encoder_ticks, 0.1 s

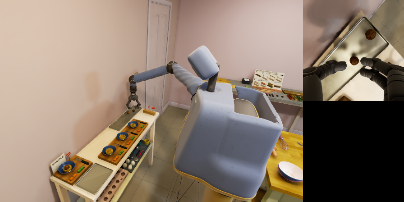R joints 101 55 -125 75 -65 12 -107, 814 -631 47, 0 0 -100, -79 -62 0, 33, tips 0 -29 158, 15 27 160, -15 27 160. Torso joints 777. Base. Camera 74 839 994, 30 -84 -46, -93 -36 5
3192,2673,621,2906,1303,2186,831,33,0,-29,158,15,27,160,-15,27,160,777,0,0,2048

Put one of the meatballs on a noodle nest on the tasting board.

3184,2673,622,2903,1311,2184,831,33,0,-29,158,15,27,160,-15,27,160,777,0,0,2048
